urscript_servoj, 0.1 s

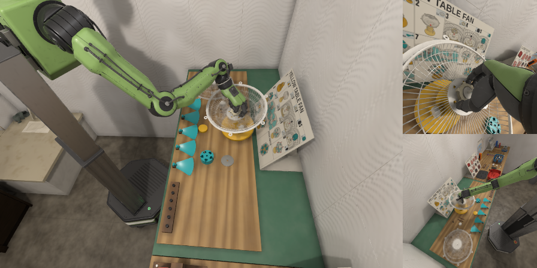R joints 13 38 81 -94 88, 451 -529 176, 2 0 -100, -12 -99 -1, 47, tips 24 11 124, 26 70 125, 7 75 125, -11 43 56. Torso joints 929. Base. Camera -152 -857 887, 44 42 -79, 62 -78 -7
servoj([0.2317, 0.6593, 1.4078, -1.6437, 1.5409])
rq_move(130)
set_thumb([0.024, 0.011, 0.124])
set_index([0.026, 0.070, 0.125])
set_middle([0.007, 0.075, 0.125])
set_ring([-0.011, 0.043, 0.056])
set_torso([0.929])
set_base([0.000, 0.000, 0.0000])

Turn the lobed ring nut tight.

servoj([0.2359, 0.6625, 1.4130, -1.6657, 1.5328])
rq_move(169)
set_thumb([0.018, 0.050, 0.114])
set_index([0.022, 0.051, 0.120])
set_middle([0.006, 0.058, 0.119])
set_base([0.000, 0.000, 0.0002])
